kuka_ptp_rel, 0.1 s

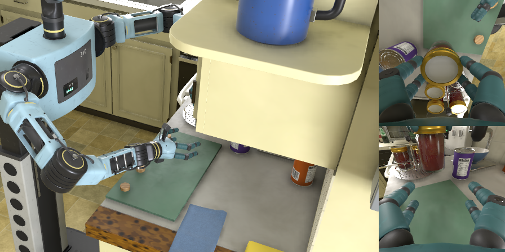R joints 66 28 -105 102 127 17 29, 451 131 79, 39 90 -22, 92 -40 0, 88, tips 19 -52 131, 19 52 131, -19 52 131, -19 -52 132. L joints 94 58 -87 104 -87 95 -128, 476 256 178, 1 0 -100, -100 -10 -1, 58, tips 19 37 131, 19 -38 131, -19 -37 131, -19 36 131. Torso joints 783. Base. Camera 905 -1124 1041, -28 78 -56, 93 37 7

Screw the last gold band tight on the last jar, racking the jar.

R: PTP_REL {A1 -0.08, A2 0.64, A3 -1.07, A4 4.48, A5 2.81, A6 6.58, A7 -3.04}
R: GRIP(88.8)
L: PTP_REL {A1 0.07, A2 2.52, A3 -0.04, A4 1.71, A5 0.05, A6 -0.01, A7 7.72}
L: GRIP(43.8)
